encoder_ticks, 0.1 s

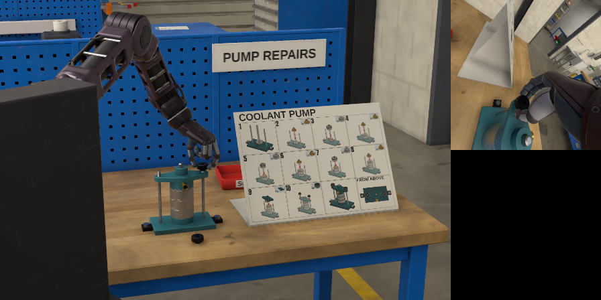R joints -31 126 -47 78 123 -54 123, 188 -661 162, 0 0 -100, -87 -50 0, 27, tips 12 18 104, 20 58 105, 5 58 105, -8 34 56, -18 32 50. Torso joints 674. Base. Camera -1010 488 712, 67 -68 -30, -72 -70 0
1691,3478,1515,2934,3452,1439,3450,27,12,18,104,20,58,105,5,58,105,-8,34,56,-18,32,50,674,0,0,2048

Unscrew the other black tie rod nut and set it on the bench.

1703,3496,1491,2978,3423,1496,3437,9,14,36,100,19,52,103,5,51,102,-8,34,53,-18,32,48,675,0,0,2048
